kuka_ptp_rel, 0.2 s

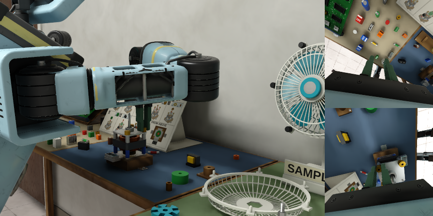R joints 125 29 -85 109 -85 95 -9, 462 -92 119, 0 0 -100, -100 2 0, 15. L joints 133 71 -82 124 -76 103 -105, 403 332 171, 0 0 -100, 35 -94 0, 29. Torso joints 341. Base. Camera -249 -971 371, 66 73 -17, 75 -67 1

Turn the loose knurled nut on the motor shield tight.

R: PTP_REL {A1 0.60, A2 0.03, A3 -1.26, A4 0.00, A5 0.27, A6 -1.01, A7 25.22}
R: GRIP(0.0)
L: PTP_REL {A1 -0.32, A2 0.08, A3 -0.21, A4 0.09, A5 -0.27, A6 -0.29, A7 -0.07}
SET_torso({t1 2.3})
